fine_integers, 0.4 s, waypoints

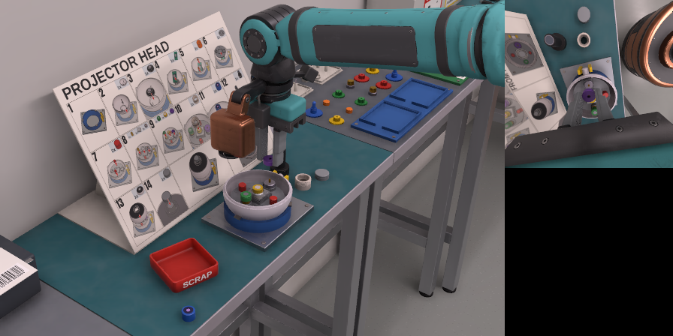R 657 16 114, 0 0 -100, -99 -12 0, 23. Camera -72 837 803, 57 -61 -55, -73 -69 1
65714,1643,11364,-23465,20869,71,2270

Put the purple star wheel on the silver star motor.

65657,1496,10852,-23470,20873,-43,0
